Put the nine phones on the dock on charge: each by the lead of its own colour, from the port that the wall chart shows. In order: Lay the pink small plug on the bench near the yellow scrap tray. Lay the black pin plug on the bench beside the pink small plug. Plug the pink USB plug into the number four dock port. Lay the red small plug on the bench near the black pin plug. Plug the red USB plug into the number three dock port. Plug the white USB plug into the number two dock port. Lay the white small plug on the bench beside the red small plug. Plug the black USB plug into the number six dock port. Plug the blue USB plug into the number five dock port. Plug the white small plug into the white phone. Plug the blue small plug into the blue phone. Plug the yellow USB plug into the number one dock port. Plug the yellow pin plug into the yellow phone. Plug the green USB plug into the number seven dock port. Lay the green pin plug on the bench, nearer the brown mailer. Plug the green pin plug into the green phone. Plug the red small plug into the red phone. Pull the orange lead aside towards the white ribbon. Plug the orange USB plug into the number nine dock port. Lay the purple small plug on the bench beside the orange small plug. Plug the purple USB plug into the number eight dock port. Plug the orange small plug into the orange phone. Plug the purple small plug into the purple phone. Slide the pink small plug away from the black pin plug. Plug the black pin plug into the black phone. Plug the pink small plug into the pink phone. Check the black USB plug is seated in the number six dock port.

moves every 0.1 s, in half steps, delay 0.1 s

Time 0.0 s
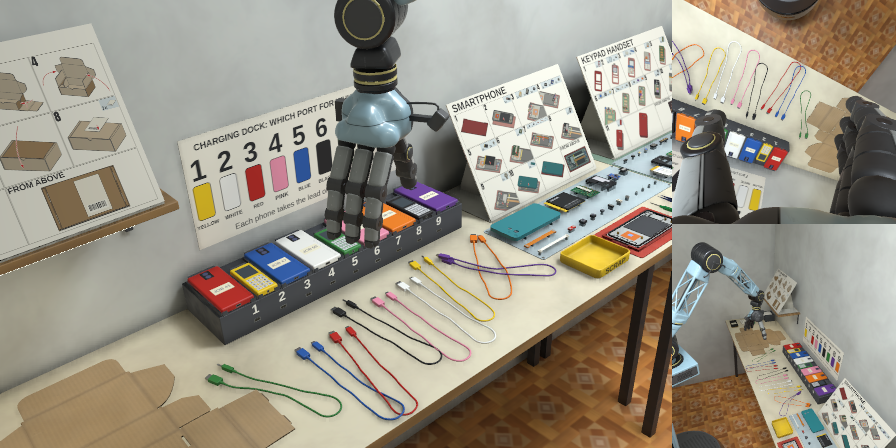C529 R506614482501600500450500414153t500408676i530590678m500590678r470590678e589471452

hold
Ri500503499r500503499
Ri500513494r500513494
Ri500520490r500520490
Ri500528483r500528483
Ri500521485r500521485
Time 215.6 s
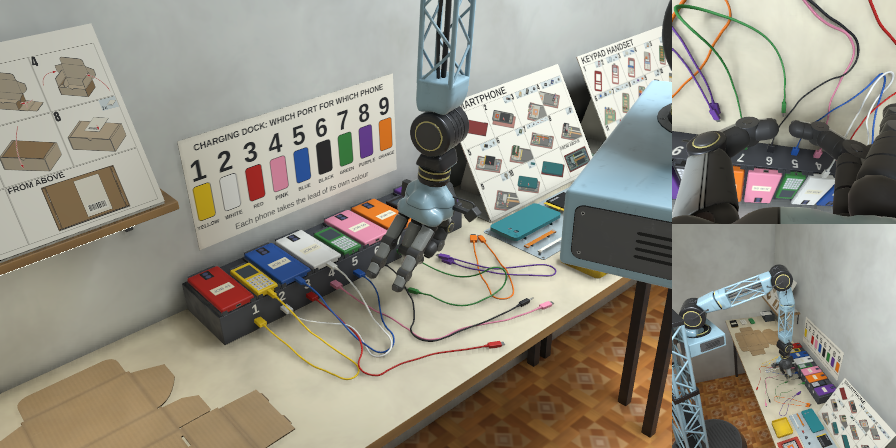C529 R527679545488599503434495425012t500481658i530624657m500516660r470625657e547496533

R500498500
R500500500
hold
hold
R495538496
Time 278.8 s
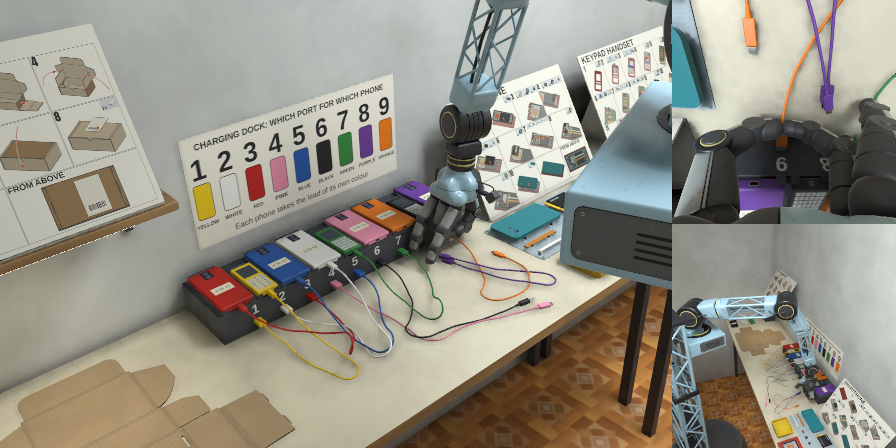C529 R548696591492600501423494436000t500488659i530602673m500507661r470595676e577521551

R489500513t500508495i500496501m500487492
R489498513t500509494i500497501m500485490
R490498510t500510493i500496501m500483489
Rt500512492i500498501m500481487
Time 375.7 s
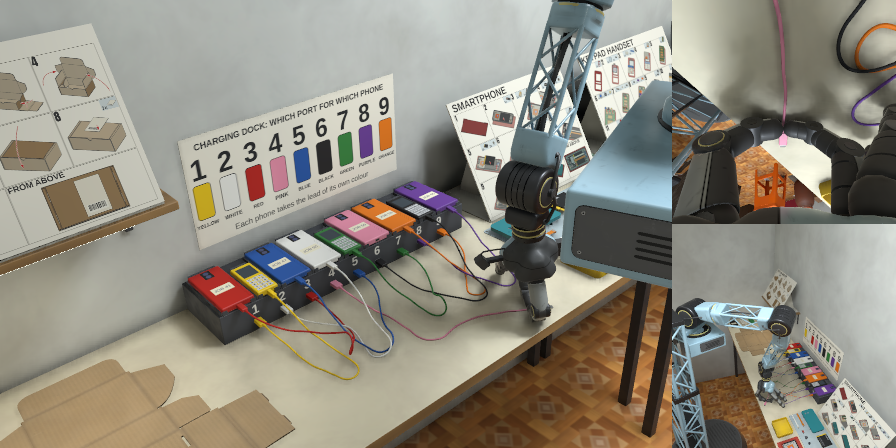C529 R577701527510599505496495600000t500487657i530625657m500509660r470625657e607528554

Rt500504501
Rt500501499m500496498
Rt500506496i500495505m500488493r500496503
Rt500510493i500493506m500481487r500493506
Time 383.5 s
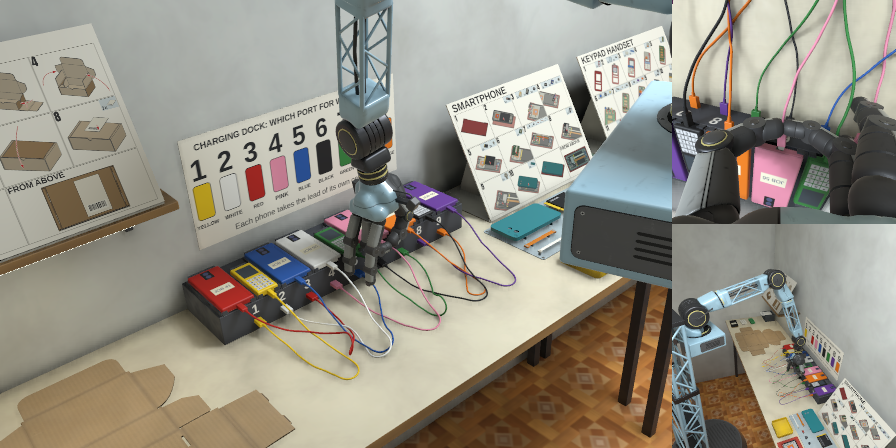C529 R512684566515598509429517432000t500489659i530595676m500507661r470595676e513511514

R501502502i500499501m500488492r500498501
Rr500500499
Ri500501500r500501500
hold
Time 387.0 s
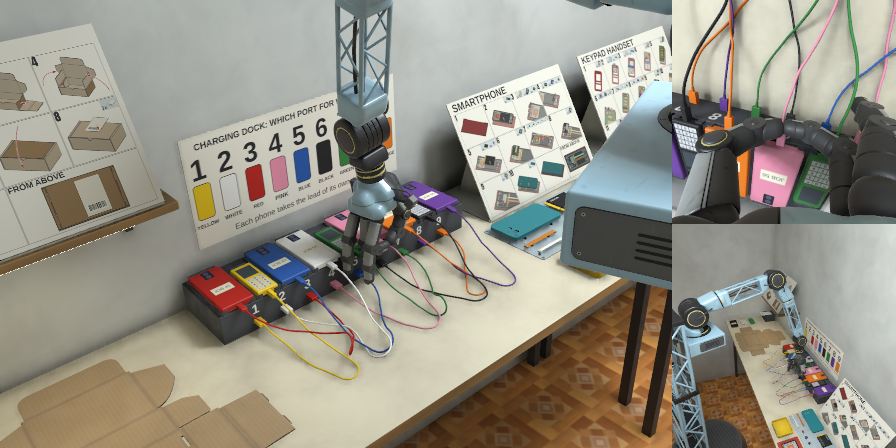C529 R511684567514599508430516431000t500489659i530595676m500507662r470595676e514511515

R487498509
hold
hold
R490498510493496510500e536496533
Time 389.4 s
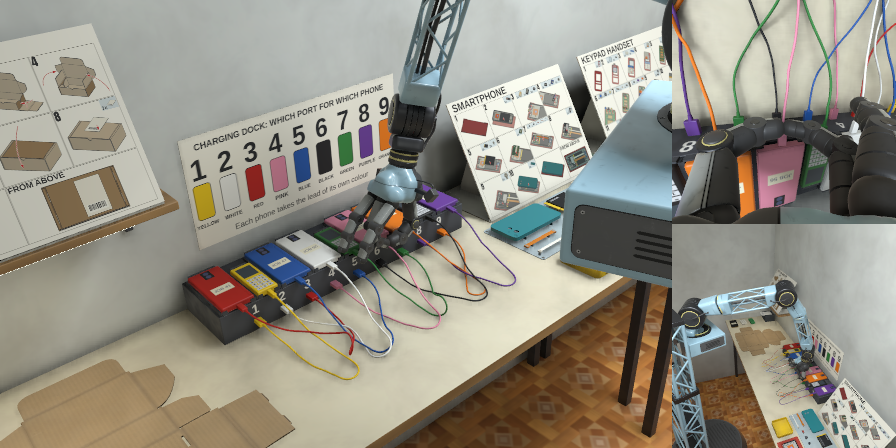C529 R510684567477595479425469442000t500489659i530594676m500507662r470595676e557513543

Ri500499501
Rr500501500
Rt500508495i500501499
Rt500502496i500509496m500495494r500509496
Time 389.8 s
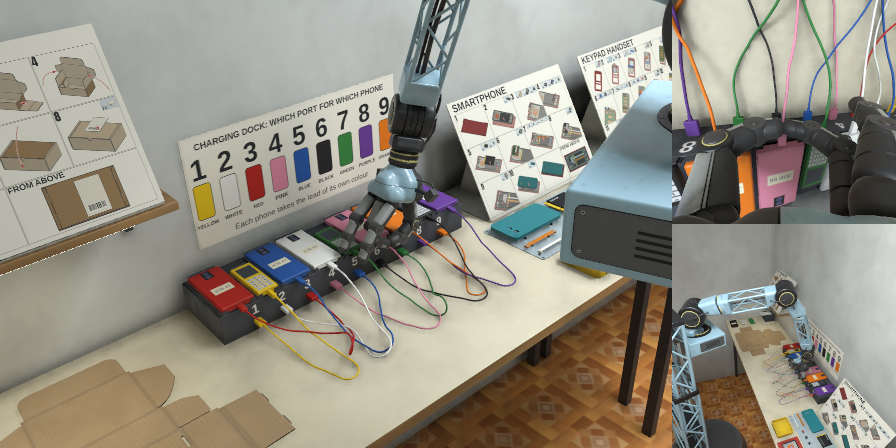C529 R510684567477595479425469442000t500489659i530593677m500507662r470593677e557513543

Rt500492498i500517491m500508497r500518490
R502500499t500486499i500523487m500517499r500528482
R503498498t500484500i500519487m500519500
R507492493i500514489m500513501r500513490
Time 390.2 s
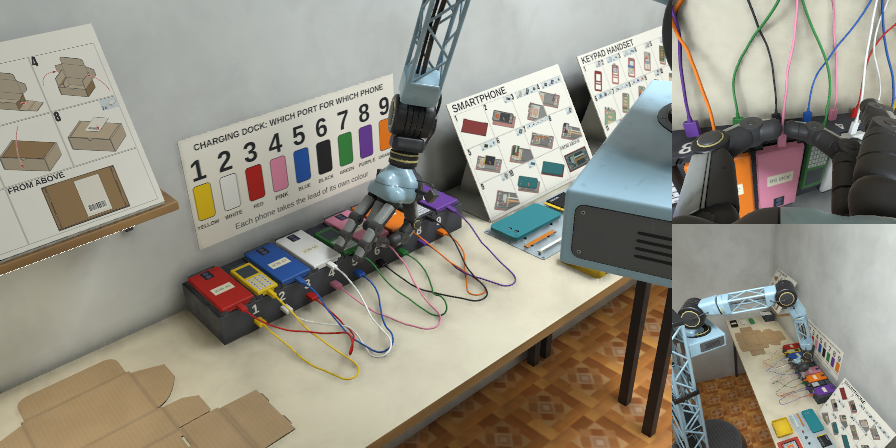C529 R510684566477595479425469442014t500481658i530613666m500517660r470617664e557513544

R511482487t500494500i500506495m500505500
R510450483503500500500i500509492r500502498
R508420477506500501500i500508493
R501412460517500500500i500504496e514398465
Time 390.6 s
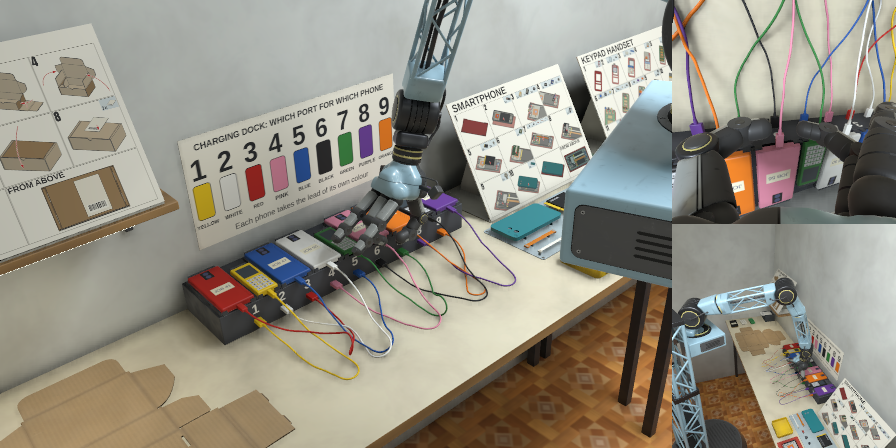C529 R512679564477595480425469441030t500472657i530621661m500526660r470624658e559507542

R492418444530502501500i500502498
R485424434538504502500
R483432431541506503500
R485438430543508501500
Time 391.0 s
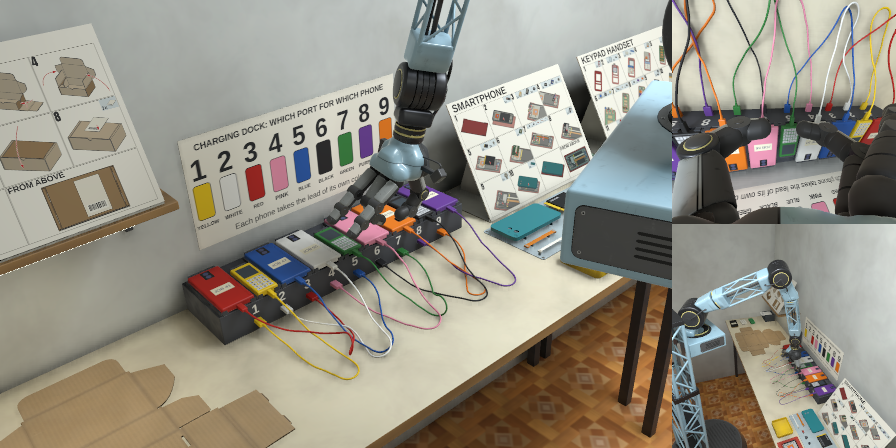C529 R510659552476597504424483437031t500472658i530625657m500526660r470625657e559480530

R486446439537506501500e440442430
R490458451530506501500e442460438
R492474469518504502500e455478458
R497486485510502500500e474490477
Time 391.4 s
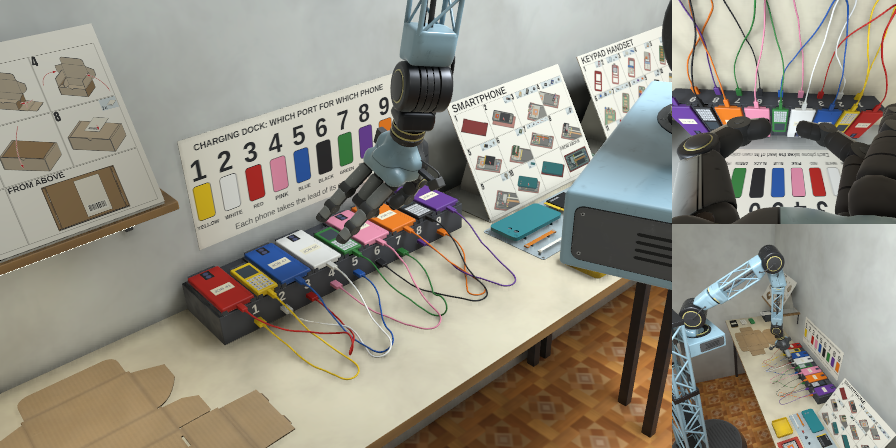C529 R508649541475593527421497438031t500472658i530625657m500526660r470625657e551472519

R499496496e487498489
Re495500496
R500500500500500500500
hold
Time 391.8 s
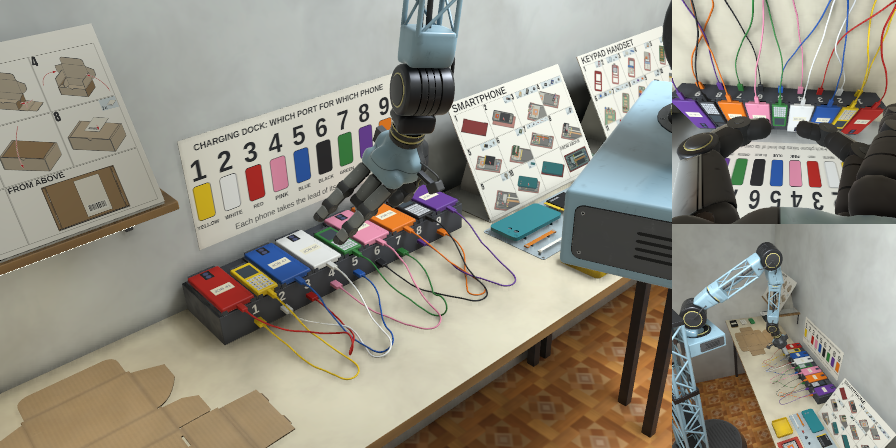C529 R508647539475592532421500439031t500472658i530625657m500526660r470625657e547470516

hold
Rt500482508i500502499m500495502r500502498
Rt500495508m500508503
Rt500495508m500511504
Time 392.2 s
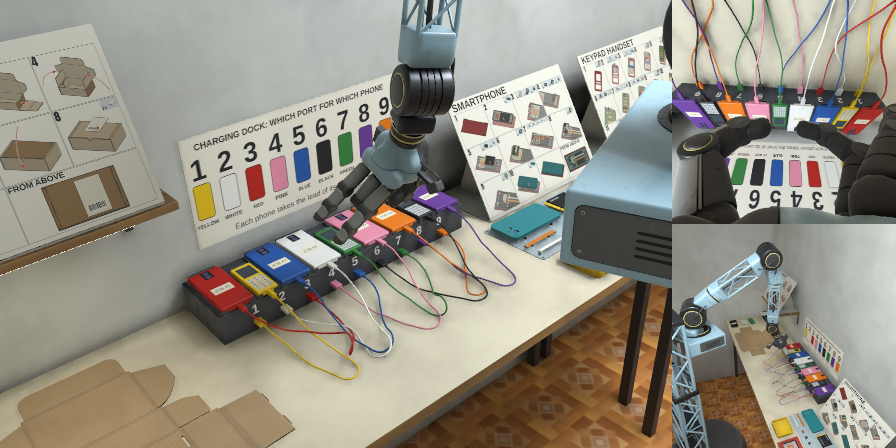C529 R508647539475592532421500439033t500469660i530626656m500525660r470625657e548470516

Rt500496507i500501499m500511503
Rt500493507i500502498m500511503
Rt500491506m500512502
Rt500489505m500512502
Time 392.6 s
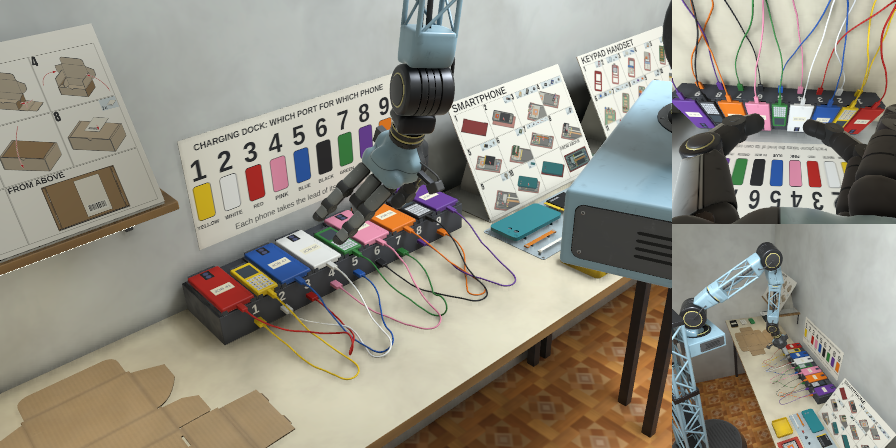C529 R508647539475592532421500439053t500460670i530626656m500536665r470627655e548470516

Rt500489505m500512502
Rt500490504m500512501
Rt500491504m500512501
Rt500496502m500512500
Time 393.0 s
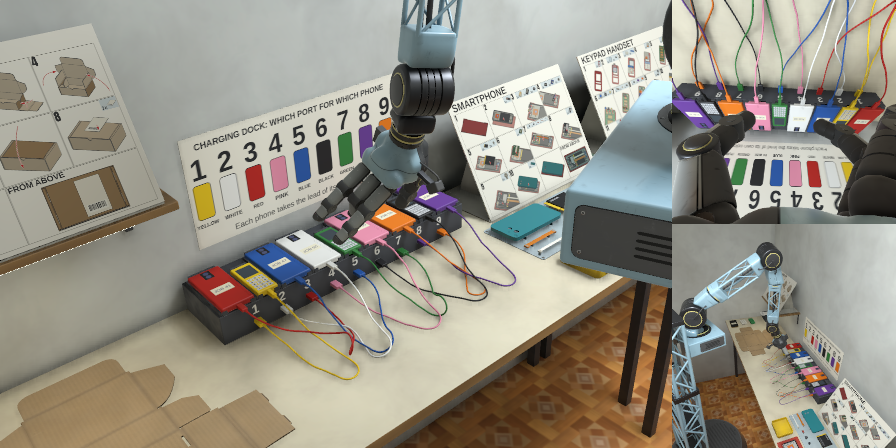C529 R508647539475592532421500439085t500445678i530626656m500553668r470627655e548470516

Rt500497501m500510500
R501502502t500496501m500508500
R502516513491496504500t500495501m500506501e524516527
R502530528483494507500t500495501m500505501e561532558
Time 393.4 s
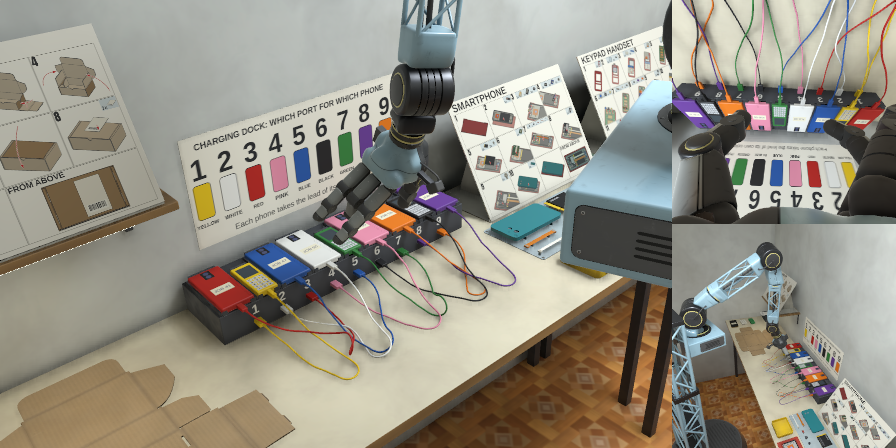C529 R508647539475592532421500439100t500441679i530626656m500564668r470627655e548470517

R507536537480492509500t500495501m500504501e588546575
R507536537476492512500t500494500m500504501
R505536535476492512500t500494500m500504501
R505540538476492512500t500494500m500504501
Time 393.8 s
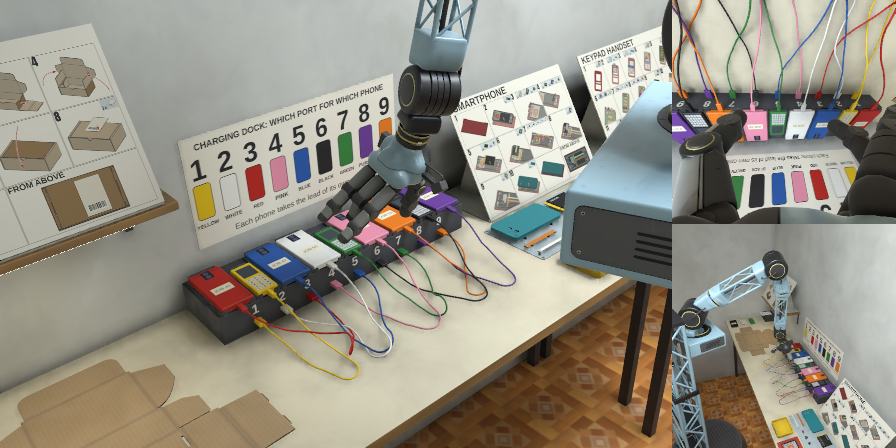C529 R508654545469593517424486436112t500434680i530626656m500570669r470627655e563479530

R506544543473492514500t500495500m500504501
R507546544470494514500t500495500m500504501
R509540540475494513500t500495500m500504501
R506534533479496512500t500495500m500504501
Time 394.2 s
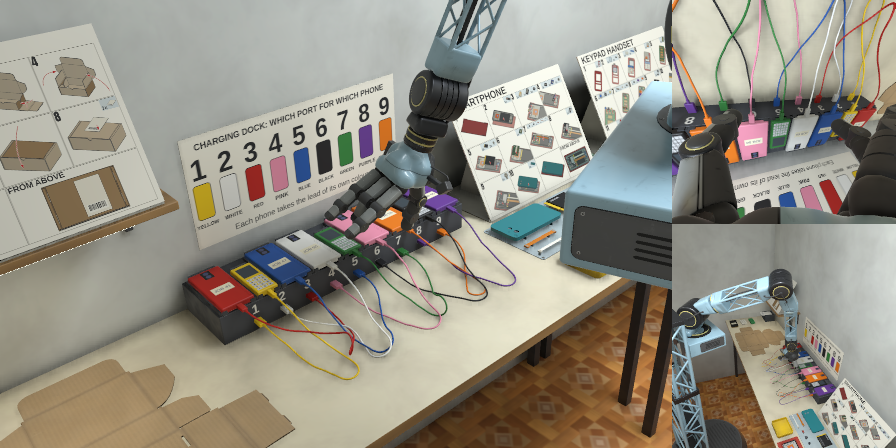C529 R509663554460592498429468437124t500428680i530626656m500575670r470627655e585496544

R503524522484498509500t500495499m500505500e555564525
R503516515490498507500t500494499m500505500e529538514
R500508507t500494499m500505500e517522507
R500504500498500501500t500495499m500504500
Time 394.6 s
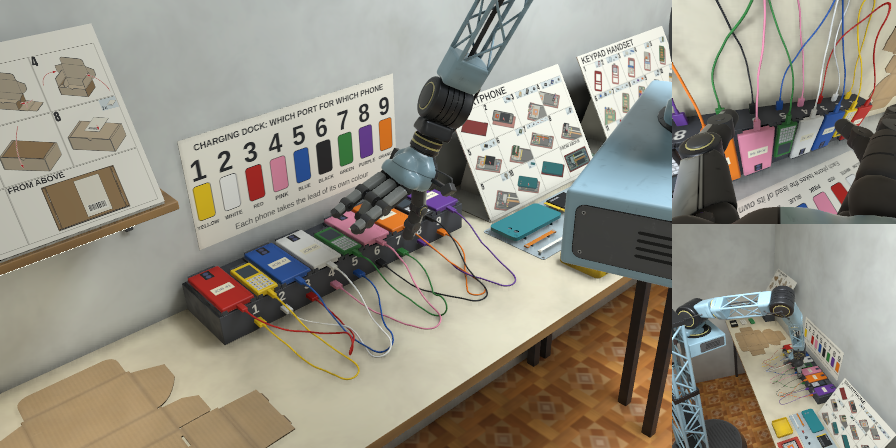C529 R510669559455588485434456440137t500421680i530626656m500582671r470627655e598510550

R500500500t500495499m500504500
Rt500494499m500504500
Rt500494498m500504500
Rt500493498m500504500
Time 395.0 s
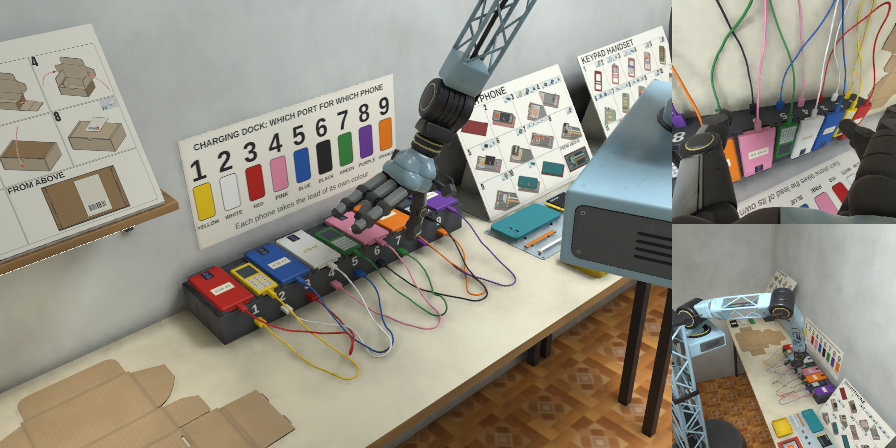C529 R510669559454588485434455440148t500416678i530626656m500586671r470627655e598510550

Rt500493497m500504499
R490510493t500493497m500504499
R476526480t500495498m500504500
R473540475
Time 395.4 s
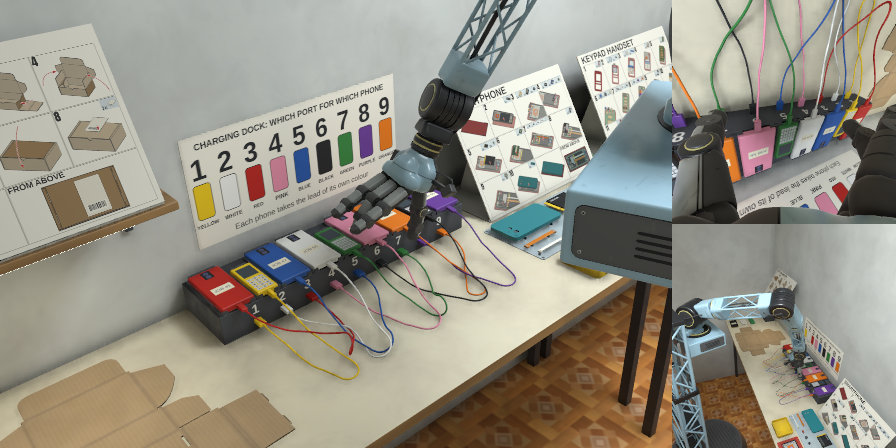C529 R509670558454588485434455440153t500408676i530626656m500591671r470627655e597511551

R477546482m500504500
R485542489500500500500m500505499
R491534494m500505499
R494524499m500505499
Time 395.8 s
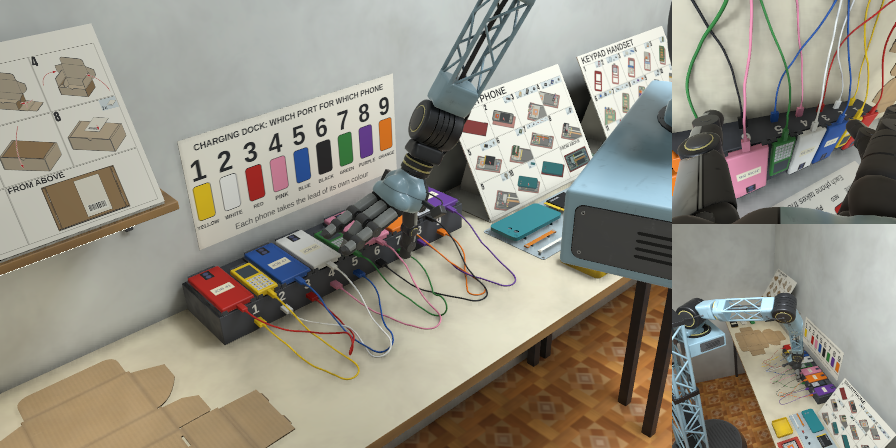C529 R504679554455588485434455440153t500405675i530626656m500597670r470627655e592519552

R498516497m500505498
R499508498m500505498
Rm500505498
hold
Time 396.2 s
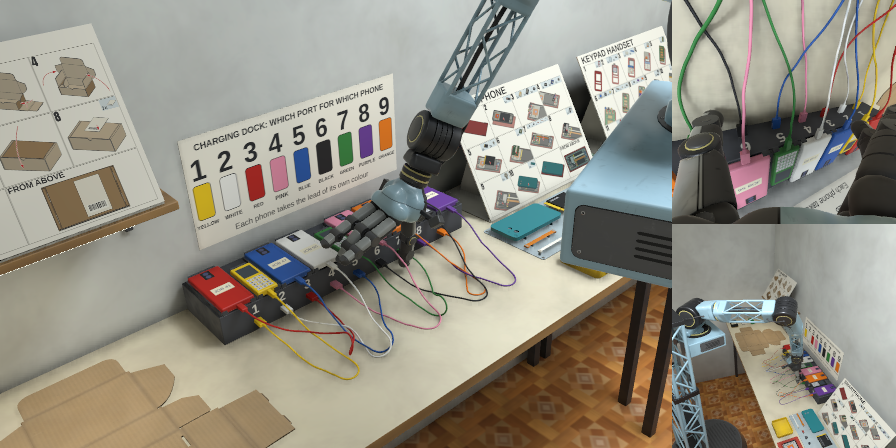C529 R503683554454588485434455440153t500405675i530626656m500604668r470627655e591523553

Rm500504499
Rm500504499
Rm500504499
Rm500504498
R495502496m500505497
R488508494m500505497
R484510494m500504498
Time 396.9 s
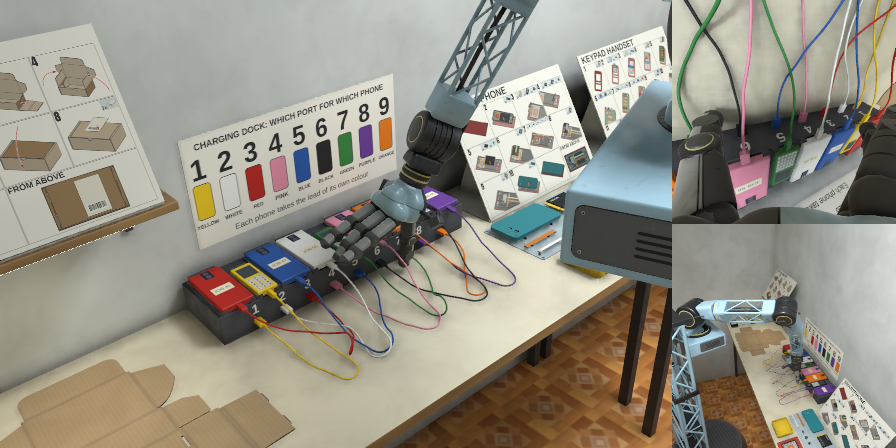C529 R503683554454588485434455440153t500405675i530626656m500612665r470627655e591523553

R481510494m500503498
R483508497m500504498
R487504499m500504498
R490500503m500503498
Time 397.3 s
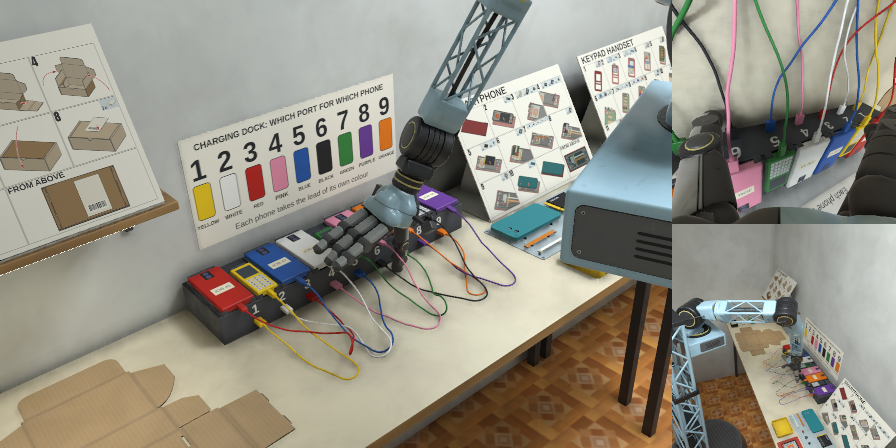C529 R499686553455588485434455440153t500405675i530626656m500618661r470627655e587525553

R492498503m500505496
R493498505m500505496
R493496505
R495494503m500503497
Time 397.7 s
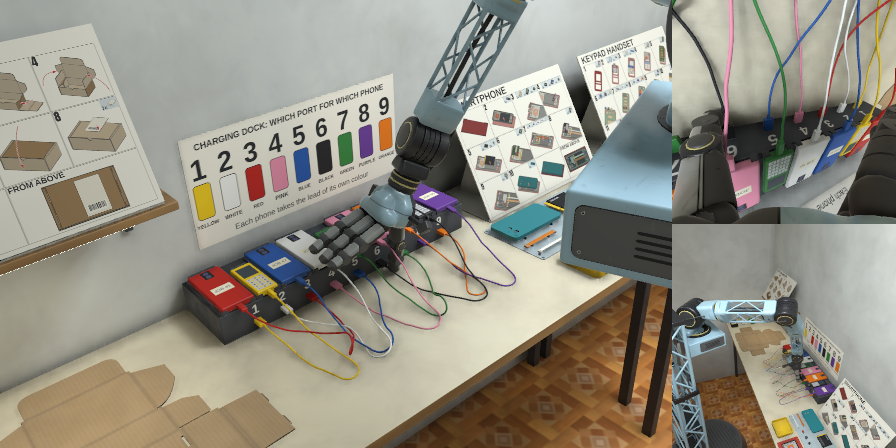C529 R497686554454588485434455440153t500405675i530626656m500623658r470627655e586525553

R498496504500500500500
Rm500501499
hold
hold
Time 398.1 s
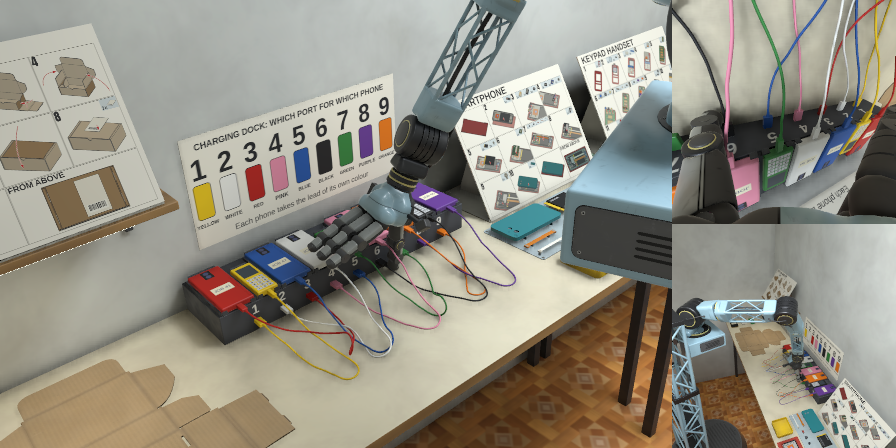C529 R497685554455588485433455441153t500404674i530626656m500626655r470627655e586525553

R497498502
R493498505
R495498506
R495496506
hold
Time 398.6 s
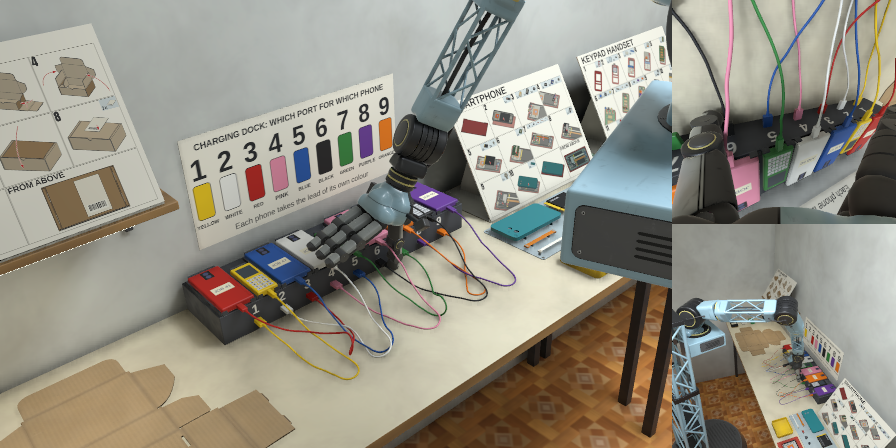C529 R497685555455588485433455441153t500403674i530626656m500626655r470627655e585525553

hold
hold
R515496497
R531488492
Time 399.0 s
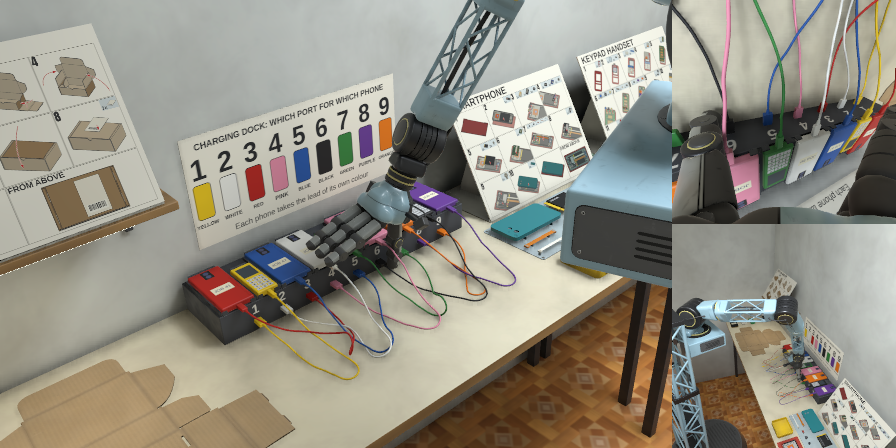C529 R497684555455588485433455441153t500403674i530626656m500626655r470627655e585524553

R536464492
R527440493
R519426499
R514426502
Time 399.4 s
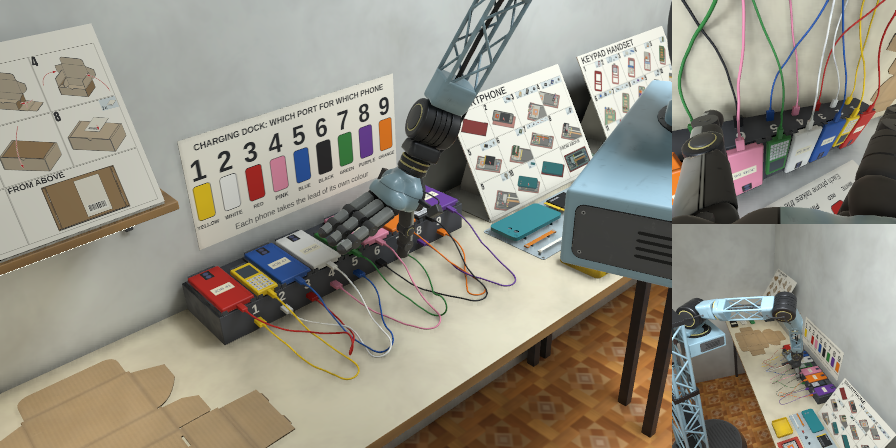C529 R503675553454588485434455440153t500404674i530626656m500626655r470627655e591517552

R512440506
R508456504
R504474502
R501484502
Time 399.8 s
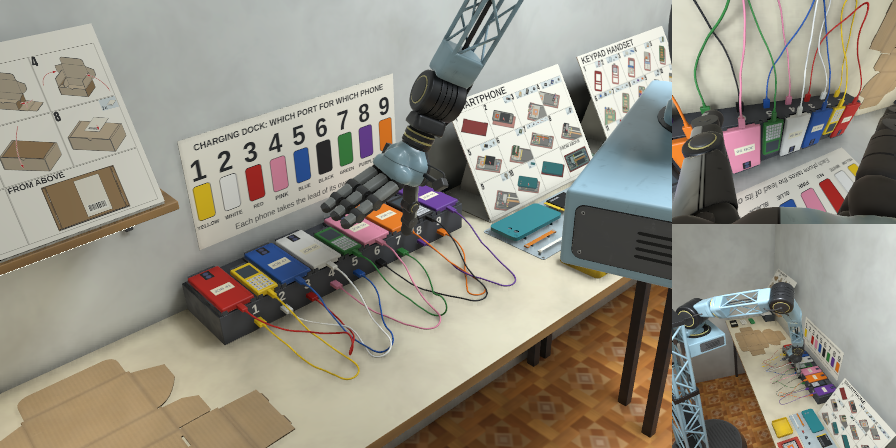C529 R505663554455588485434455440153t500404675i530626656m500626655r470627655e595504548

hold
hold
hold
Rt500498498m500489509
Rt500491495
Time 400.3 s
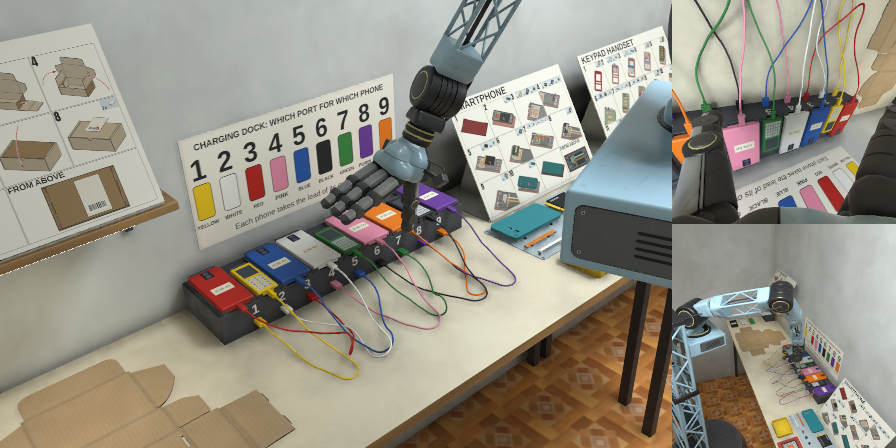C529 R505662554455588485434455440153t500404675i530626656m500626655r470627655e595503548

Rt500509504m500488509
Rt500520509m500488508
Rt500520509m500488508
Rt500521508m500487508
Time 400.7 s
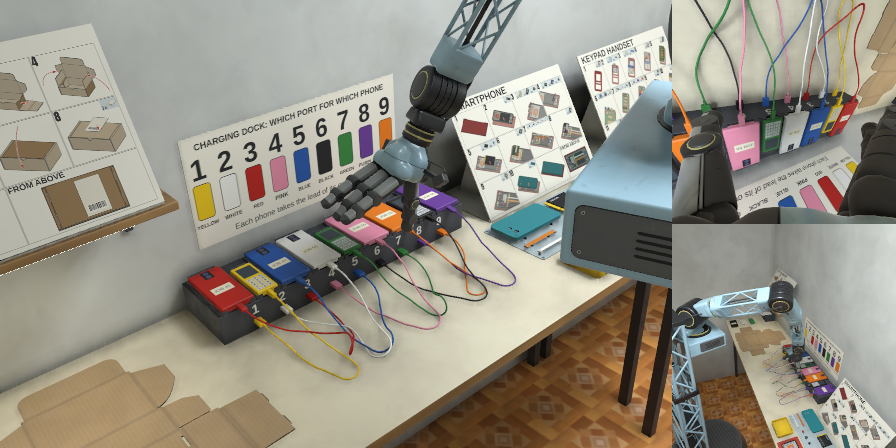C529 R506662555455588485434455440153t500409676i530626656m500612666r470627655e596503548

Rt500515505m500487507
Rt500512503m500487506
Rt500508502m500487506
Rt500507501m500486505
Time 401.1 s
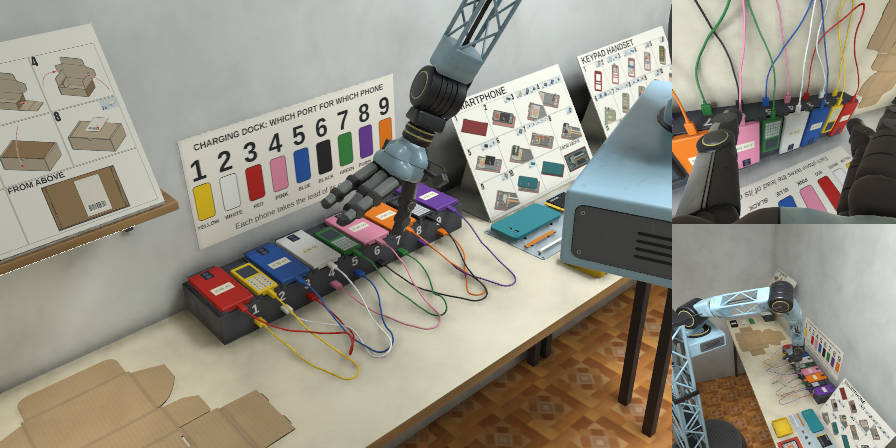C529 R506662555455588485434455440145t500429684i530626656m500596675r470627655e596503548

Rt500507501m500486505
Rt500506501m500486505
R503500500t500506501m500486504
R509506506503500498500t500506500m500486503
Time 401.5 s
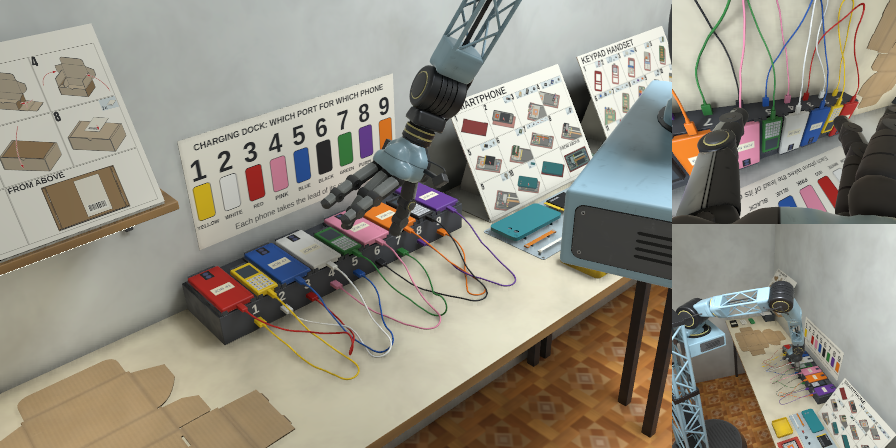C529 R506662555455588485434455440121t500436685i530626656m500580681r470627655e595503548

R515512511509502496500m500486503
R516516513512502496500t500504500m500486502
R518518514511502495500t500506500m500486502
R516518513509502496500t500506500m500486501
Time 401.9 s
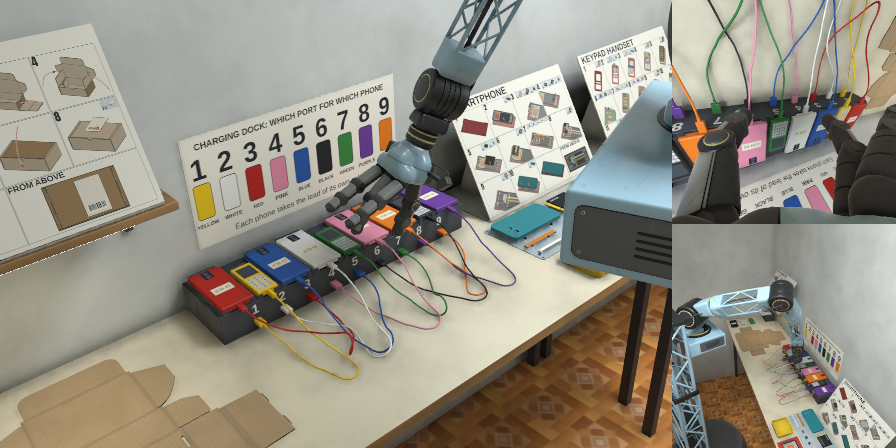C529 R508664557456589490432460438098t500442686i530626656m500563685r470627655e594502548

R515520511509502496500t500507499m500486500
R516522508509502496500t500507499m500486500
R513522508508502497500t500507499m500488500
R510522507506502498500t500508498m500491499
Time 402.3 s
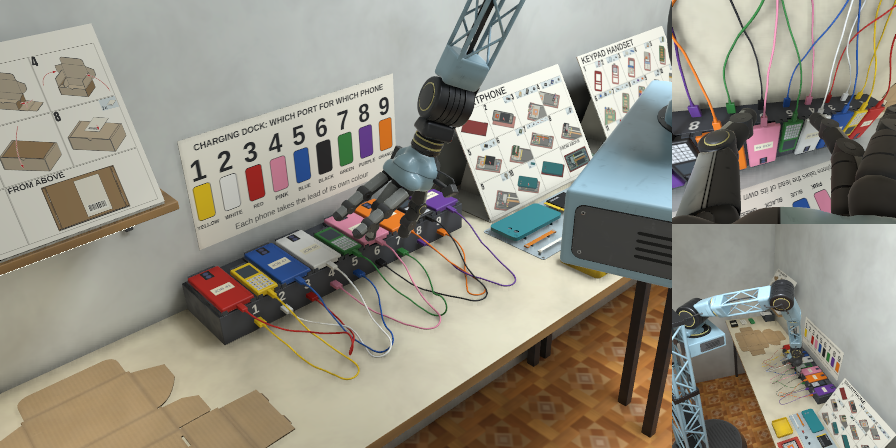C529 R512669559459591496430466437073t500449685i530626656m500546686r470627655e591503548

R506520505505502497500t500508498m500494499
R505514504t500508498m500496499
R503510500502500499500t500509497m500496498
Rt500509497m500496498
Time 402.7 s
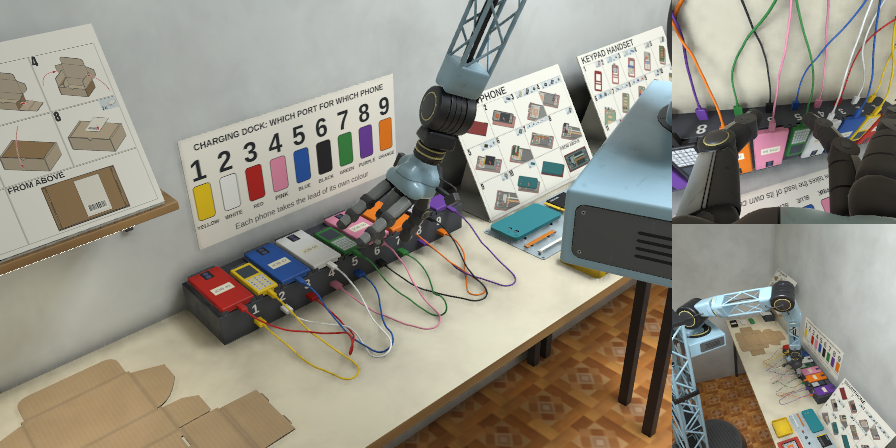C529 R513673561461592500429469437055t500459683i530626656m500537685r470627655e589505548

Rt500508497m500496499
Rt500508496m500496498
Rt500508496m500496498
R501502502503502500500t500507496m500496498
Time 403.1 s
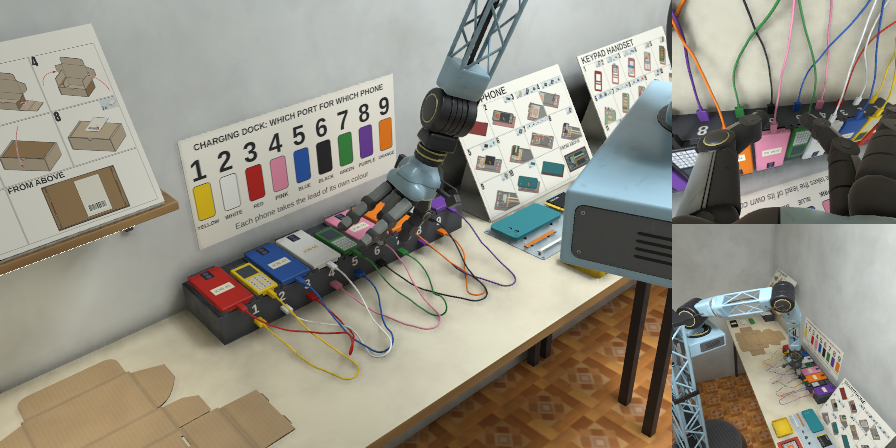C529 R514673561461592500429470436040t500468680i530626656m500531683r470627655e589506549

R500518503508506504500m500496498
R495536503510512507500t500502499m500496498
R495546503509512509500m500496498e520558518
R495546503507508507500m500496498e519558516
